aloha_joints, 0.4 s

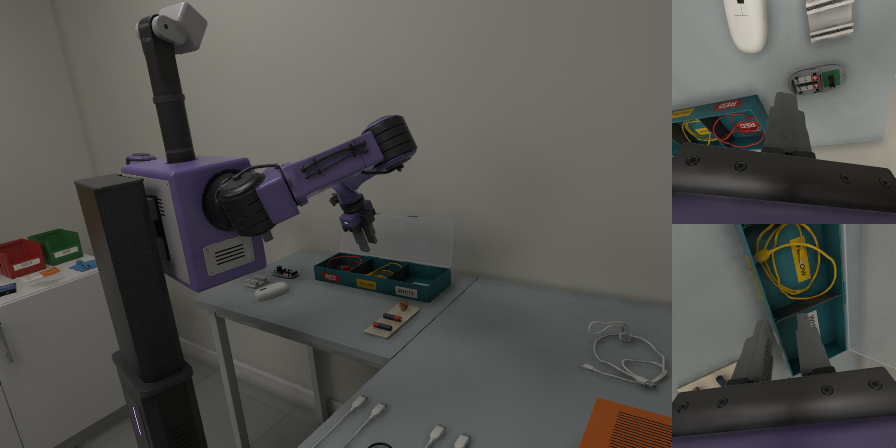R joints 110 30 62 109 60 72 -34, 513 -68 157, 34 5 -94, 93 11 34, 28. L joints 145 83 28 140 61 81 -164, 376 257 163, 17 -13 -98, 28 96 -8, 0. Torso joints 762. Base. Camera -336 -1012 573, 60 76 -26, 76 -64 -12
[2.524, 1.443, 0.485, 2.438, 1.062, 1.415, -2.869, 0.00, 1.914, 0.523, 1.081, 1.910, 1.051, 1.251, -0.598, 0.30, 0.762, 0.000, 0.000, 0.000]

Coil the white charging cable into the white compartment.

[2.524, 1.445, 0.484, 2.439, 1.061, 1.415, -2.869, 0.00, 1.987, 0.744, 1.003, 2.062, 0.995, 1.288, -0.664, 0.30, 0.762, 0.000, 0.000, 0.000]
